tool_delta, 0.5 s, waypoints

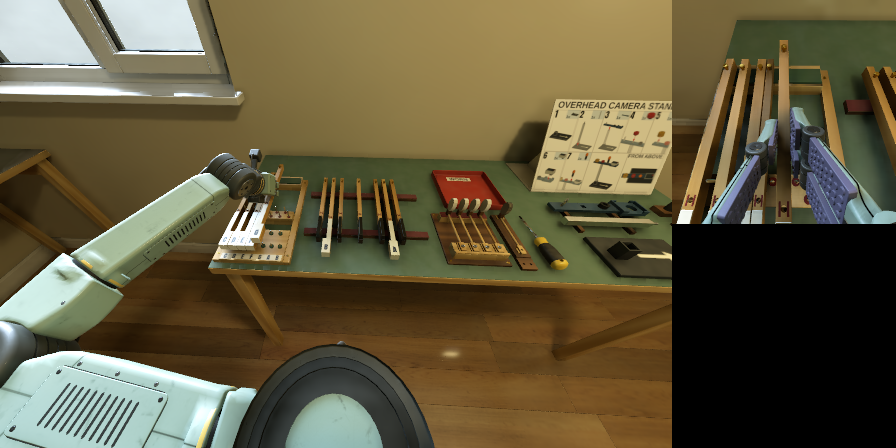R -199 426 551, 3 68 73, 100 1 -4, 12. Camera 517, 0 73 69, 100 0 0

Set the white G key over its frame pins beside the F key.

R496501504500500500495
